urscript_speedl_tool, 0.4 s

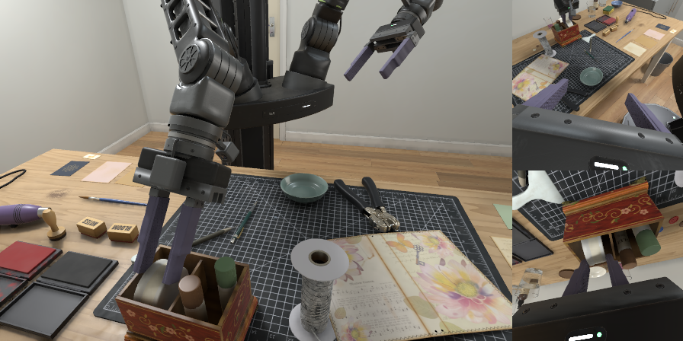R -133 284 273, -27 80 -54, 93 6 -37, 33. L 260 150 746, -65 62 -44, -40 22 89, 110. Camera 400, -2 48 88, 100 4 0

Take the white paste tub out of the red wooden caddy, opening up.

speedl(in_tool([-0.092, -0.009, -0.123, 0.00, 0.00, 0.00]), a=5) # right
rq_move(193) # right
speedl(in_tool([0.000, 0.000, 0.000, 0.00, 0.00, 0.00]), a=5) # left
rq_move(0) # left
